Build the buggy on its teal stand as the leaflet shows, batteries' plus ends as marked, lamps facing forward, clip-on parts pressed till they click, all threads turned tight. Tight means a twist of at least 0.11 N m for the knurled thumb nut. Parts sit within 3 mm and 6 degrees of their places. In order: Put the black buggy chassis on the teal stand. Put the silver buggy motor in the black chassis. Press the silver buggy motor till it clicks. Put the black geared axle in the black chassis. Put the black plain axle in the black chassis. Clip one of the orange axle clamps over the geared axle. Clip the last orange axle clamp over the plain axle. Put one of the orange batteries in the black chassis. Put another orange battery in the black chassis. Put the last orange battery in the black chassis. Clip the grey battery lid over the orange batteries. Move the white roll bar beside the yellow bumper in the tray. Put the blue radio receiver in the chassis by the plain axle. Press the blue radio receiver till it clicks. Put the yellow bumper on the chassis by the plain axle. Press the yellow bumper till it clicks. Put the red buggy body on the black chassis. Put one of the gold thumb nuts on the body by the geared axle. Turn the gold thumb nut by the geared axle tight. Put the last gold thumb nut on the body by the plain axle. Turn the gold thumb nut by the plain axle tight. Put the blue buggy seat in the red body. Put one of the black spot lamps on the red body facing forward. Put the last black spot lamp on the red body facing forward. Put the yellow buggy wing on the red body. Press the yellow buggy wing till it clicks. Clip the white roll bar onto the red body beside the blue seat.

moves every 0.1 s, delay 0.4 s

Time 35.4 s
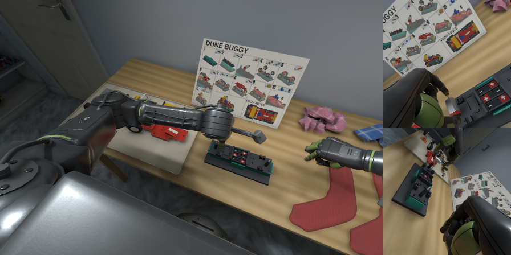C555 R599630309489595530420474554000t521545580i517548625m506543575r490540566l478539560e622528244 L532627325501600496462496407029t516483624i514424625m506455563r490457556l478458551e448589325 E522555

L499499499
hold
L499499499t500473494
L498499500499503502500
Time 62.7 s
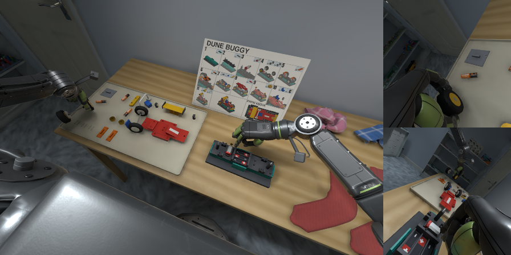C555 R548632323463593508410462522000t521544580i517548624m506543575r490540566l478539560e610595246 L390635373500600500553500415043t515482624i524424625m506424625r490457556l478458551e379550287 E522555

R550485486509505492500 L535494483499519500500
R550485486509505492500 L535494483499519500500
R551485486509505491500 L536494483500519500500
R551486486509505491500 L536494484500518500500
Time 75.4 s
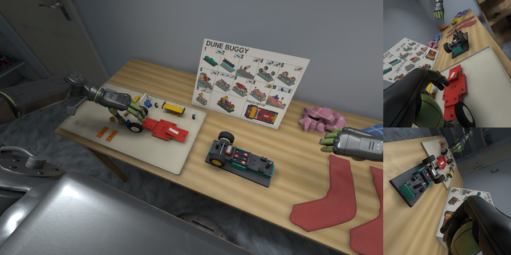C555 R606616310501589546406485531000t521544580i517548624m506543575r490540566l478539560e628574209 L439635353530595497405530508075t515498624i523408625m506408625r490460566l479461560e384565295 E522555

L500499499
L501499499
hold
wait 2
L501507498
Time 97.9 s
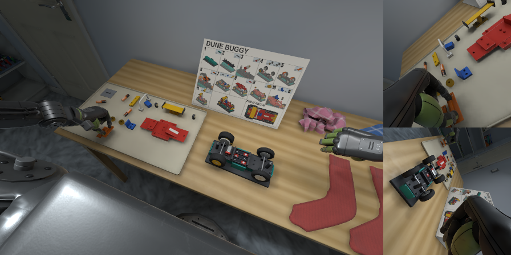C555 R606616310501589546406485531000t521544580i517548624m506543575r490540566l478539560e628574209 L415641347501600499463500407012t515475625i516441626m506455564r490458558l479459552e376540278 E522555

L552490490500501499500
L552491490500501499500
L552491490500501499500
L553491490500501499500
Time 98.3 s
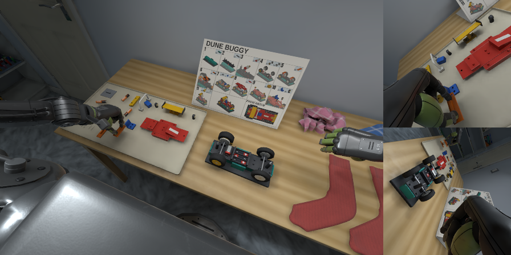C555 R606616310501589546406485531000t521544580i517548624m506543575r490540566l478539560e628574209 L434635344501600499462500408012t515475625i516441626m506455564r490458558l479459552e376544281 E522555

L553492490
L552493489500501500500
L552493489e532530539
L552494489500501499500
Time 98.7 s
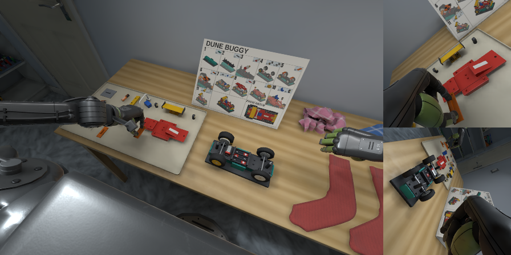C555 R606616310501589546406485531000t521544580i517548624m506543575r490540566l478539560e628574209 L459630339502600499460500408012t515475625i516441626m506455564r490458558l478459552e380554291 E522555

L552494490500502499500
L552495490
L552495489
L552495489500501499500
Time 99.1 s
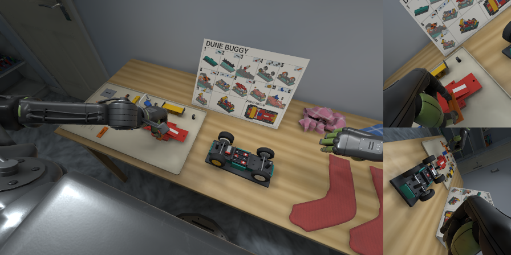C555 R606616310501589546406485531000t521544580i517548624m506543575r490540566l478539560e628574209 L479628335503600499459500409012t515475625i516441626m506455564r490458558l478459552e393568307 E522555

L552496489e557517523
L552497490
L548499490
L542501491500501499500
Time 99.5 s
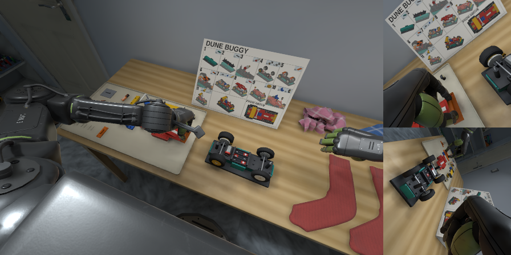C555 R606616310501589546406485531000t521544580i517548624m506543575r490540566l478539560e628574209 L501626331503600499458500409012t515475625i516441626m506455564r490458558l478459552e415579320 E522555

L531505493
L518510496
L508510498
L501505499
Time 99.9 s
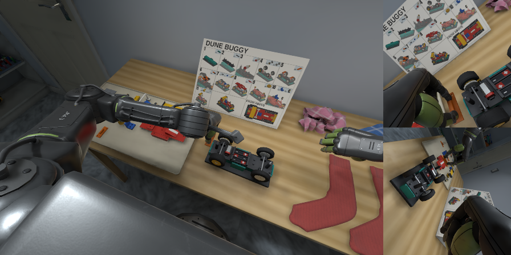C555 R605616310501589546406485531000t521544580i517548624m506543575r490540566l478539560e628574209 L523625327504600499457500410012t515475625i516441626m506455564r490458558l478459552e437585326 E522555

L499501499
hold
hold
hold
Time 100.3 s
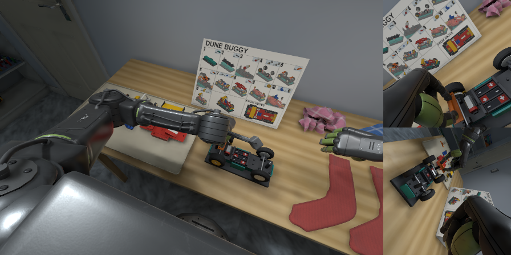C555 R605616310501589546406485531000t521544580i517548624m506543575r490540566l478539560e628574209 L530629325504600499457501410012t515475625i516441626m506455564r490458558l478459552e443588325 E522555

hold
L497499500
hold
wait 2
L499498498499499500500
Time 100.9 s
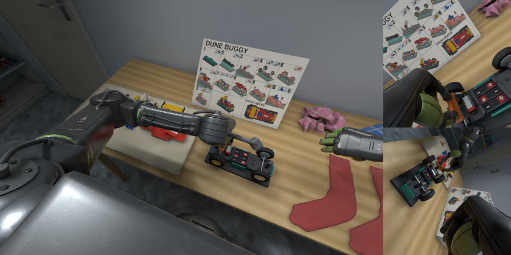C555 R605616310501589546406485531000t521544580i517548624m506543575r490540566l478539560e628574209 L530629325504600499457501410012t515475625i516441626m506455564r490458558l478459552e442588325 E522555

L500498498498498500500e503497502
L499505498
L499513499
L498513500
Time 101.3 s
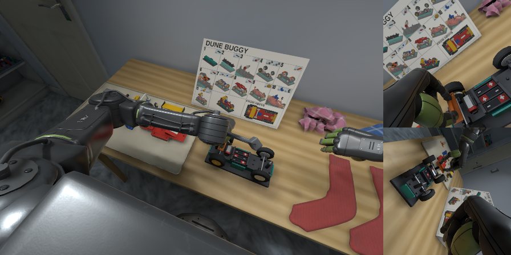C555 R605616310501589546406485531000t521544580i517548624m506543575r490540566l478539560e628574209 L530629325504600498457500410012t515475625i516441626m506455564r490458558l478459552e442588325 E522555

L498508501t500491498i501507498r500499499
L498504501
L499503500
L499502500
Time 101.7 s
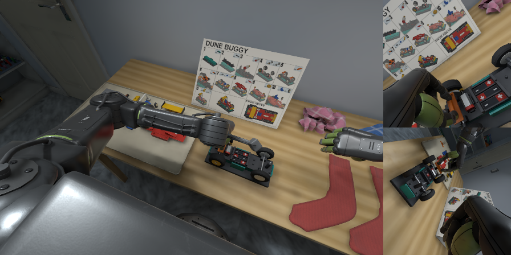C555 R605616310501589546406485531000t521544580i517548624m506543575r490540566l478539560e628574209 L530633325504600497458499409012t515475625i516441626m506455564r490458558l478459552e442589325 E522555

hold
hold
hold
L498499499499498499500
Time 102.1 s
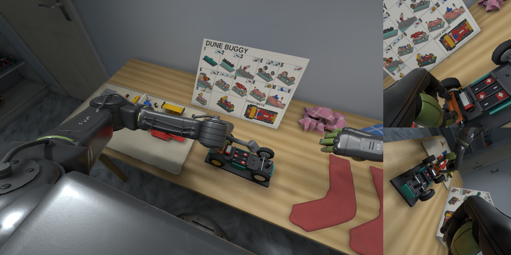C555 R605616310501589546406485531000t521544580i517548624m506543575r490540566l478539560e628574209 L530635325504600497458499409012t514475625i516441626m506455564r490458557l479459552e442590324 E522555

L498500499498496498500
L498501500498497498500
L498502500
L499503500
L499503500
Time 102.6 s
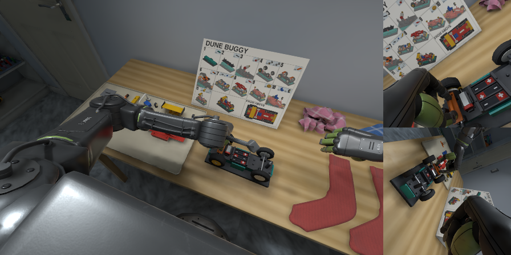C555 R605616310501589546406485531000t521544580i517548624m506543575r490540566l478539560e628574209 L530635325506600495461498408012t514475625i516441626m506455564r490458557l479459552e441590324 E522555

hold
hold
L498504499
L498506499499499499500
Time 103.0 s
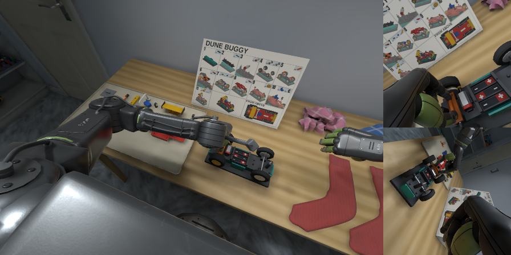C555 R605616310501589546406485531000t521544580i517548624m506543575r490540566l478539560e628574209 L530636326507600495461498408012t514475625i516441626m506455564r490458557l479459552e441591323 E522555

L498509499
L498511499499499499500
Li501508497
L498511498499500500500
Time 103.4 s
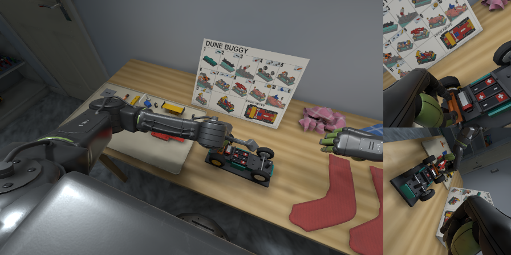C555 R605616310501589546406485531000t521544580i517548624m506543575r490540566l478539560e628574209 L530637326508600495462498408012t514475624i516441626m506455564r490458557l479459552e441591323 E522555

hold
hold
L497512497
L497514497
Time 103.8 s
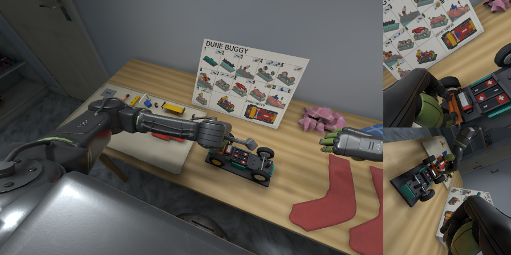C555 R606616310501589546406485531000t521544580i517548624m506543575r490540566l478539560e628574210 L530637326510599495463499407013t514477624i516442625m506455564r490458557l479459552e440592323 E522555

L497515496
L496517496
hold
L496516496
L496513497
L496508498
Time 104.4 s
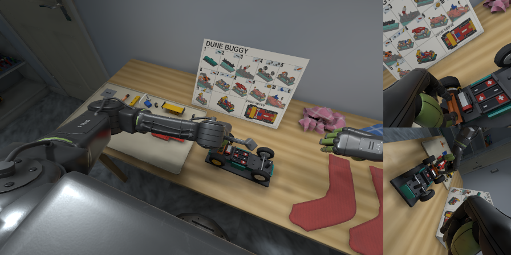C555 R606616310501589546406485531000t521544580i517548624m506543575r490540566l478539560e628574210 L530637326510599495463499407013t514476624i516442625m506455564r490458557l479459552e440592323 E522555

L497503500e501497502
L497499500
L497496500
L498494500
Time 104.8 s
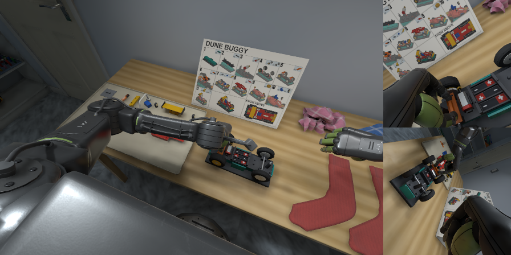C555 R605616310501589546406485531000t521544580i517548624m506543575r490540566l478539560e628574210 L530637326510599494463498407013t514476624i516442625m506455564r490458557l479459552e440592323 E522555

hold
hold
Lt501493499
hold
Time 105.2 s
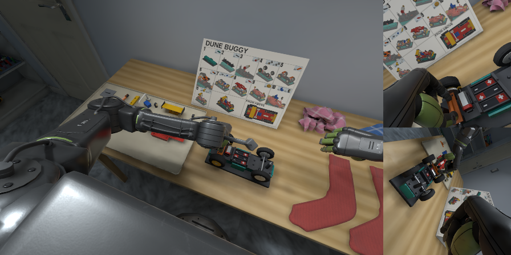C555 R605616310501589546406485531000t521544580i517548624m506543575r490540566l478539560e628574209 L530636325509599494463497407013t514476624i516442625m506455564r490458557l479459552e440591323 E522555

hold
L498502500
L498504499
Lt501500500i500498501m500500502r500500502l500500502
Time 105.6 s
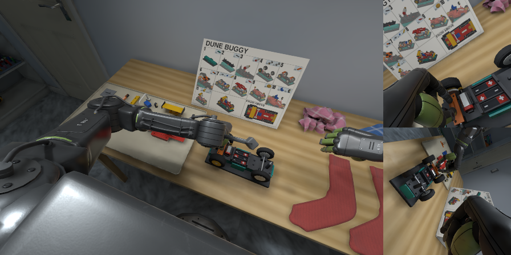C555 R605616310501589546406485531000t521544580i517548624m506543575r490540566l478539560e628574209 L530635325509599494463498407003t515469624i517447624m506455564r490458557l479459552e440591323 E522555

Lt500503500i499490501m500502504r500503504l501502503
Lt500506501i499485502m500501508r500501505l500501504
Lt500507501i498483502m500500504
Lt500508502i499490501m500500502r500500502l500500502
Lt499509501i499496500m500500502r500500502l500500502
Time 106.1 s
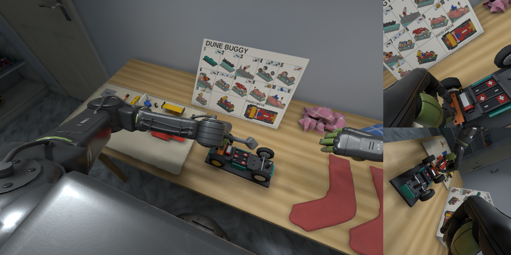C555 R605616310501589546406485531000t521544580i517548624m506543575r490540566l478539560e628574209 L530635326509599494463498407003t515469623i517446624m506456566r490458559l478459554e440591324 E522555

Li499496500m500500502r500500502
Lt499511502i499495501m500500502r500500502l500500502
Lt499511502i499494501m500500502r500500502
Lt499512502
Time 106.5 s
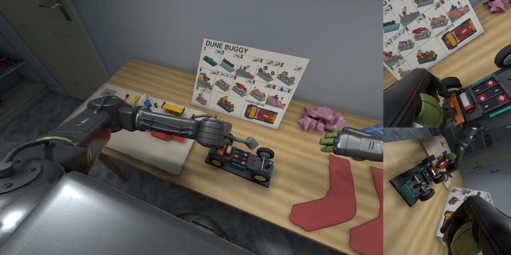C555 R605616310501589546406485531000t521544580i517548624m506543575r490540566l478539560e628574209 L530635326509599494463498407011t515471623i515434625m506456572r490459564l478460558e440591324 E522555

Lt499513502i499493501m500500502
Li499493501l501501501
L499500500t500499500r500501501
L499499500t501497500
L499495500t501495499
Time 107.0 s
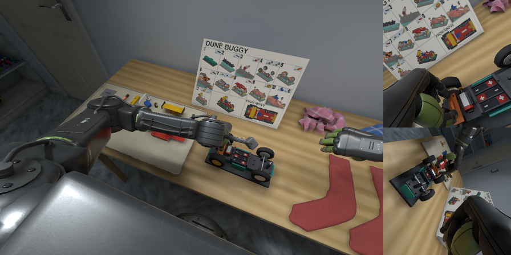C555 R605616310501589546406485531000t521544580i517548624m506543575r490540566l478539560e628574209 L530636325509599494463498407021t514480625i515431625m507457574r490459565l478460559e440591323 E522555

L499490500t501496499i500495500
L500485500
L499484500t500498500i500498500
L499489499i500502500
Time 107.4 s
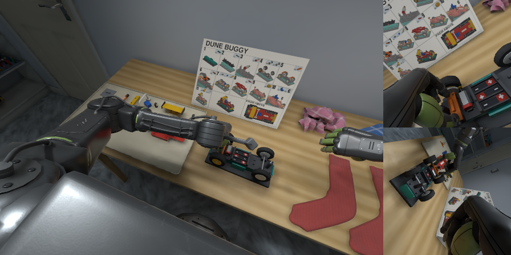C555 R605616310501589546406485531000t521544580i517548624m506543575r490540566l478539560e628574209 L530635325509599494463497407021t515479625i515430626m507457574r490460566l479461560e440591323 E522555

Li500504500
hold
hold
L487496502t500502500i500499500
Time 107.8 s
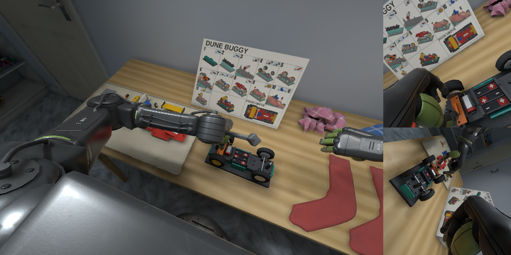C555 R605616310501589546406485531000t521544580i517548624m506543575r490540566l478539560e628574209 L530630325509599494463498407019t515476624i515428626m507457574r490460566l479461560e441589324 E522555

L474494505i500499500
L460496507501500501500e460488497
L451500508e451484493
L448501509
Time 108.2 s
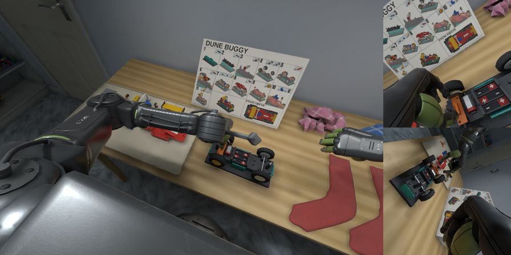C555 R605616310500589546406485531000t521544580i517548624m506543575r490540566l478539560e627574209 L526629326509599494463498407018t515476624i515429626m507457574r490460566l479461560e438588324 E522555

L448502510500500501500
L448501510
L448501510501500501500
L448502510501500501500
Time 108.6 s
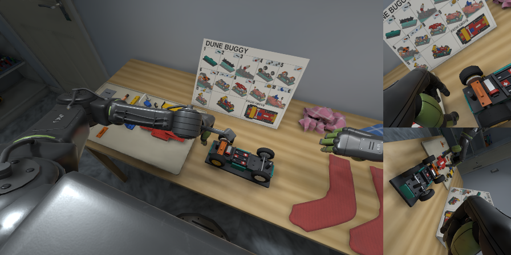C555 R605616310501589546406485531000t521544580i517548624m506543575r490540566l478539560e628574209 L509629329508600495463498407020t515477624i515429626m507457574r490460566l479461560e419582321 E522555

L448502510500500501500
L448502510500500501500
L448502510501500501500
L448502510501500501500
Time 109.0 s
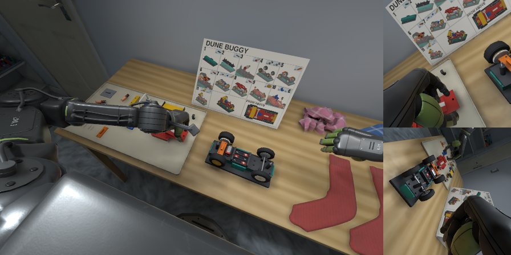C555 R606616310501589546406485531000t521544580i517548624m506543575r490540566l478539560e628574209 L484631335506600496463498407020t515477624i515429626m507457574r490460566l479461560e397573310 E522555

L448503510
L449503510500500501500
L449503509501500502500
L449502509
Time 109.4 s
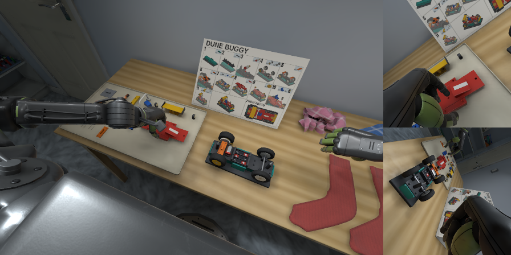C555 R606616310501589546406485531000t521544580i517548624m506543575r490540566l478539560e628574209 L465632339505600496463499407020t515477624i515429626m507457574r490460566l479461560e383559296 E522555

L448502510
L448502510500500501500e494483480
L449503510501500501500e496486484
L450503510501500501500
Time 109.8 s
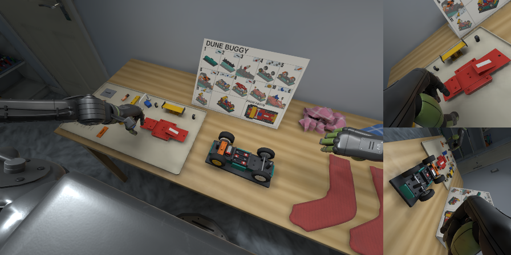C555 R606616310501589546406485531000t521544580i517548624m506543575r490540566l478539560e628574209 L443633344503600497463499407020t515477624i515429626m507457574r490460566l479461560e377547284 E522555

L451504509
L458503508500500501500
L466502507501500502500
L472501506e499499497
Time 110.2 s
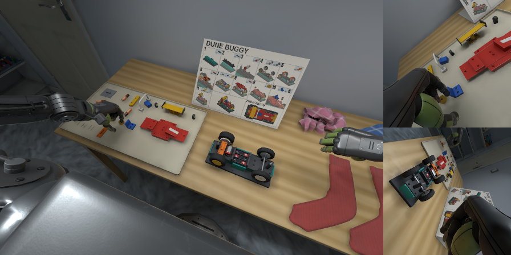C555 R606616310501589546406485531000t521544580i517548624m506543575r490540566l478539560e628574209 L421635348502600498463499407020t515477624i515429626m507457574r490460566l479461560e376540278 E522555

L476505504
L482509503
L490507501
hold
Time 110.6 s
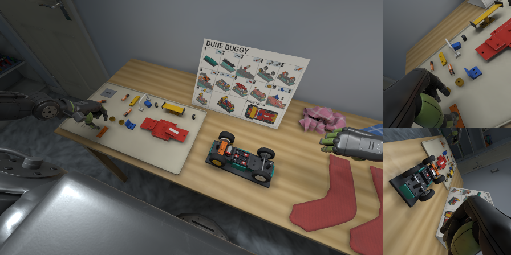C555 R606616310501589546406485531000t521544580i517548624m506543575r490540566l478539560e628574209 L405637352500600498463499407020t515477624i515429626m507457574r490460566l479461560e376536278 E522555

hold
L501499498
L500500498
L500507498
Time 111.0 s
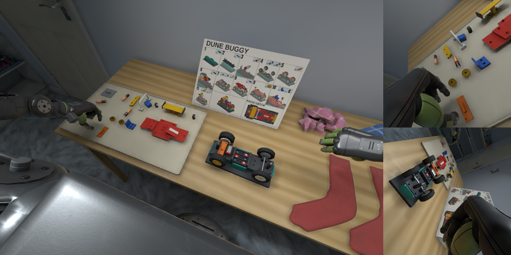C555 R606616310501589546406485531000t521544580i517548624m506543575r490540566l478539560e629574209 L400640353501600499463499407020t515477624i515429626m507457574r490460566l479461560e376540278 E522555

L502515499501500500500
L503519499
L502519499
L501515499
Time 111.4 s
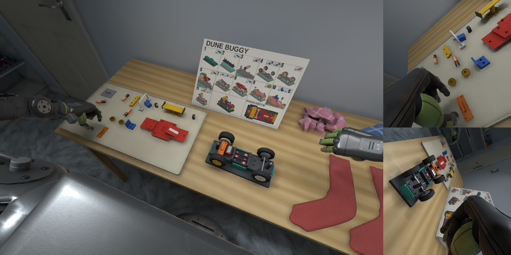C555 R606616310501589546406485531000t521544580i517548624m506543575r490540566l478539560e628574209 L400641353500600499463499407020t515477624i515429626m507457574r490460566l479461560e376540278 E522555

L500510499
L500508499
L500507499
L500504499
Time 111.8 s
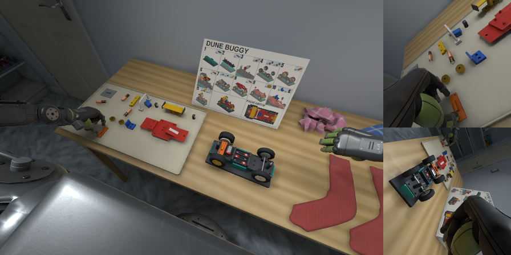C555 R606616310501589546406485531000t521544580i517548624m506543575r490540566l478539560e628574209 L401649353501600499463499407020t515477624i515429626m507457574r490460566l479461560e376545281 E522555

hold
hold
Lt500495500i500504500
Li500505500
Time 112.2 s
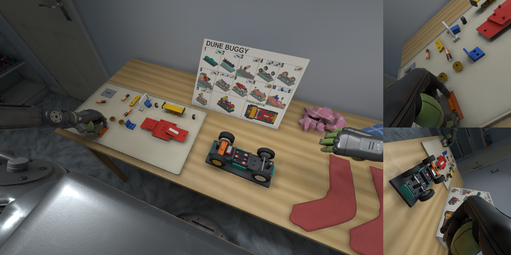C555 R606616310501589546406485531000t521544580i517548624m506543575r490540566l478539560e628574210 L401651353501600500463500407019t515477624i515430625m507457574r490460566l479461560e376547283 E522555

Lt500495500
Lt500498500i500506500
Lt500501500i500507500
hold
Li501509499
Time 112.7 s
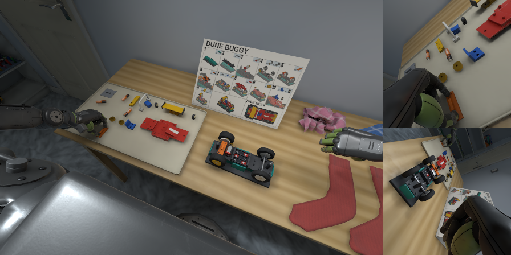C555 R606616310501589546406485531000t521544580i517548624m506543575r490540566l478539560e628574209 L401651353501600500463500407016t515474624i515431626m507457574r490460566l479461560e376547283 E522555

Lt500499500i501510499
hold
Li501509499
Li501509499
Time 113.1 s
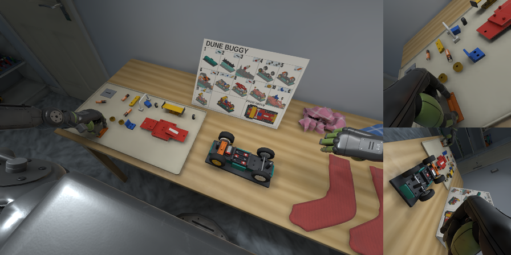C555 R606616310501589546406485531000t521544580i517548624m506543575r490540566l478539560e628574210 L401651353501600500463501407016t515476625i515434626m507457574r490460566l479461560e376547283 E522555

Li501509499
Lt501492498i501505498m500500499r500500499l500500499
Lt501487498i501507497m500500497r500500497l500500498
Lt501487497l501500497
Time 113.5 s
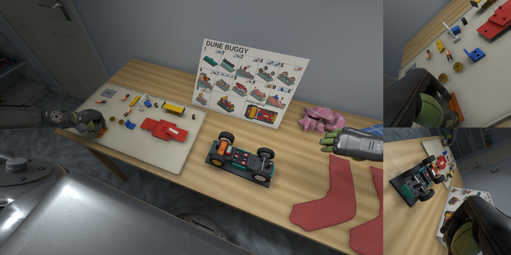C555 R606616310501589546406485531000t521544580i517548624m506543575r490540566l478539560e628574210 L401651353501600500463501407013t515478625i516442627m507457574r490460566l479461560e376547283 E522555

L499500498t501489498m500500497r500500497
L500497498m500500497r500500497l501499497
L500491499i501509497m500500497r500500497
L500484499
